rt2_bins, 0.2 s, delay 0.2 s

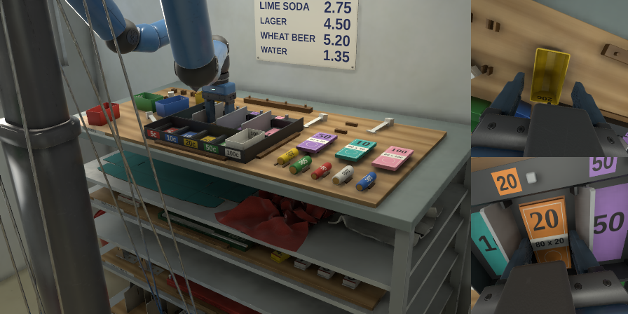R 489 39 32, 0 0 -100, 0 -100 0, 62. L 657 226 94, 17 3 -99, 15 -99 0, 78. Base. Camera -600 -883 514, 72 58 -39, 61 -79 -5

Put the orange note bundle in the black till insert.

0 128 128 131 128 128 128 93 128 128 128 128 128 128 43 128 128 128
